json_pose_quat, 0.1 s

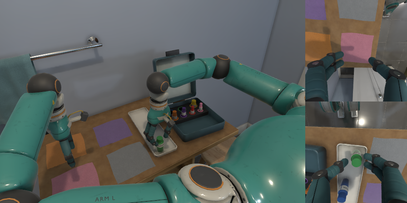R 422 111 71, 0 0 -100, -1 100 0, 37, tips 0 -27 145, 12 26 147, -12 26 147. L 472 419 140, 0 1 -100, -99 11 0, 59, tips 0 39 145, 12 -38 147, -12 -38 146. Camera -40 427 593, 71 -45 -54, -56 -83 -5
{"right": {"position": [0.422, 0.111, 0.071], "rotation": [0.000, 0.004, -1.000, 0.000], "gripper": 0.037, "thumb": [0.000, -0.027, 0.145], "index": [0.012, 0.026, 0.147], "middle": [-0.012, 0.026, 0.147]}, "left": {"position": [0.472, 0.419, 0.140], "rotation": [0.002, -0.669, 0.744, 0.005], "gripper": 0.059, "thumb": [0.000, 0.039, 0.145], "index": [0.012, -0.038, 0.147], "middle": [-0.012, -0.038, 0.146]}}

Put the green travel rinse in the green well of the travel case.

{"right": {"position": [0.422, 0.112, 0.068], "gripper": 0.036, "thumb": [0.000, -0.028, 0.145], "middle": [-0.012, 0.027, 0.147]}, "left": {"gripper": 0.060}}
